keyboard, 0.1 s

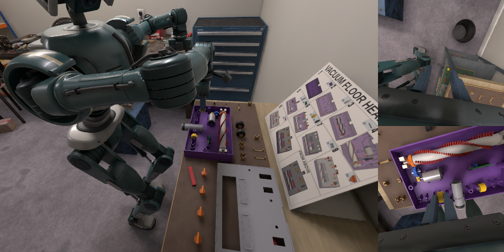R 42 395 565, 1 100 0, -15 0 -99, 13. L -50 342 890, 0 100 1, 99 0 -14, 40. Base. Camera 507, -3 66 75, 100 4 0

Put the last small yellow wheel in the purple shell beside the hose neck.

R> a5 f4 w5 x4
